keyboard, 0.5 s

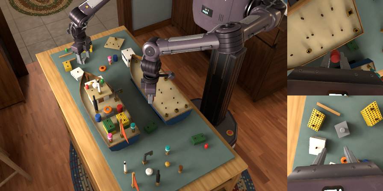R -340 1056 1215, 0 100 0, 53 0 85, 54. L 21 1004 875, -1 100 0, -6 -1 -100, 27. Base. Camera 1135, -1 75 66, 100 1 0

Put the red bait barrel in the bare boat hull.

R> a25 w45 q15 L> d73 r2 w72 e9 x7
